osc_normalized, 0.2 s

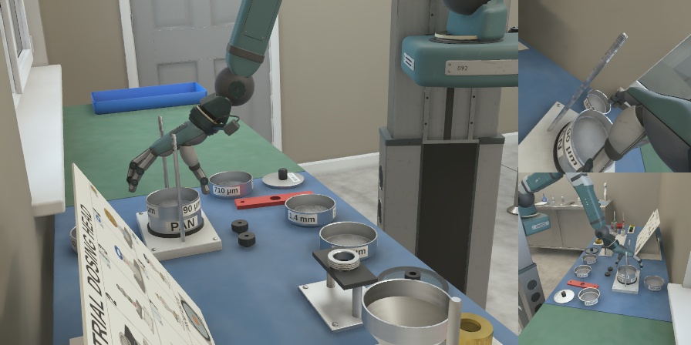R 224 -583 99, 7 -12 -99, 19 -97 13, 96, tips 15 -22 118, 21 117 118, 4 117 119. Base. Camera 1243 -325 494, -94 -8 -33, -7 100 -4

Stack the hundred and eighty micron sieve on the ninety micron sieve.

[0.061, -0.209, 0.139, 0.028, 0.029, 0.025, -1.00, 0.000, 0.000, 0.000, 0.000, 0.000, 0.000, 0.000, 0.000, 0.000, 0.000, 0.000, 0.000]
